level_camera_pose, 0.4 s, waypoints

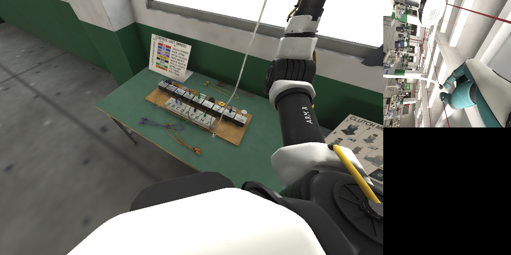R 96 -60 326, -98 19 11, -19 -47 -86, 1, tips 14 36 125, 16 59 126, 6 45 63, -10 43 56, -22 42 51. Base. Head -12 57. Camera 781, 0 84 54, 100 0 0
R524485331402519511481453414001t500500500i500500500m500500500r500500500l500500500 B500500500 E500500

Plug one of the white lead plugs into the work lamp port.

R544517328417551521455460420000t502517495i502483494m500500501
